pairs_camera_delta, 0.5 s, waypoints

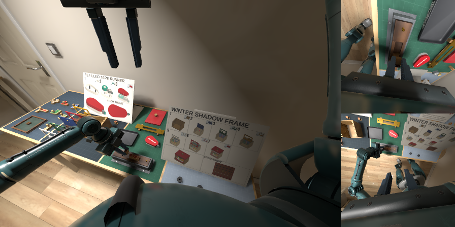R -86 -102 217, -1 73 69, 100 -5 7, 34. L -224 182 554, 34 66 67, 30 -75 58, 15. Base. Head -17 43. Camera 609, 0 -73 -68

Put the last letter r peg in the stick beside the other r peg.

R: position x=+0 y=+0 z=+0 | L: position x=-1 y=+7 z=+8 rotation rx=-0.4 ry=+1.3 rz=-1.3 grip=-7 | base forward=+0 left=+0 turn_left=+0.0
